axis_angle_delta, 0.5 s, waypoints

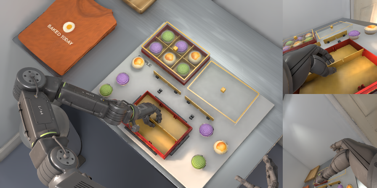R 518 -109 1135, 2 100 -3, 100 -2 5, 81, tips 13 -10 103, 18 89 104, 3 90 105, -11 90 102, -24 88 86. L 432 252 839, 12 -40 -91, -98 -20 -4, 14, tips 12 -26 105, 20 -52 106, 5 -53 106, -8 -34 53, -18 -33 47. Camera 155 -202 2333, 18 35 -92, 82 -57 -5

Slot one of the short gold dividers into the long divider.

right position: 0.0 0.0 0.0
left position: 0.7 0.7 4.2; rotation: 0.69 0.72 -0.09 0.3; gripper: 1.3; thumb: 0.0 0.0 0.0; index: 0.0 0.0 0.0; middle: 0.0 0.0 0.0; ring: 0.0 0.0 0.2; little: 0.0 0.0 0.1
